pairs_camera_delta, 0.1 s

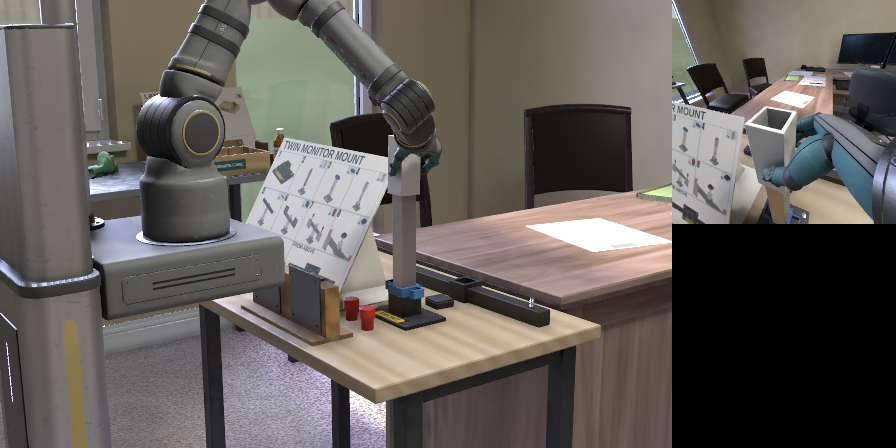R 119 -91 1557, -38 57 73, 84 -12 53, 33, tips 14 16 104, 21 62 105, 7 62 105. Base. Camera 514, -2 -98 -22

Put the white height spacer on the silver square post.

position x=+0 y=+8 z=+2 grip=-15 thumb thumb_x=+5 thumb_y=+40 thumb_z=-18 index index_x=-3 index_y=-21 index_z=-6 middle middle_x=-2 middle_y=-20 middle_z=-7 | base forward=+0 left=+0 turn_left=+0.0
